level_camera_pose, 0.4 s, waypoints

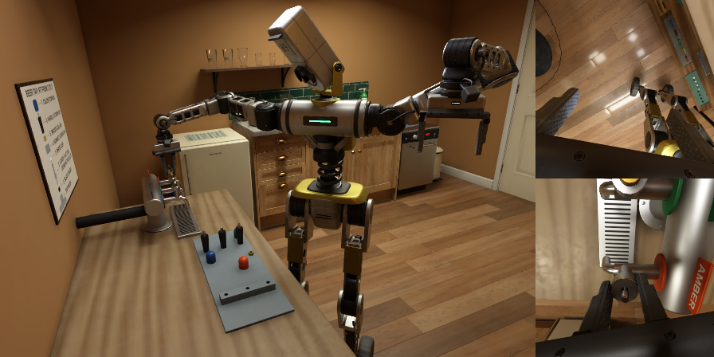R -452 436 1387, 0 100 0, -80 0 -59, 31. L 416 219 764, 0 100 0, -91 0 41, 110. Base. Camera 641, -2 34 94, 100 5 0
R387609597500600500420500441031 L604555441500600500409500541110 B500500500

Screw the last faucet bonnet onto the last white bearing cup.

R387609597500600500405500532021
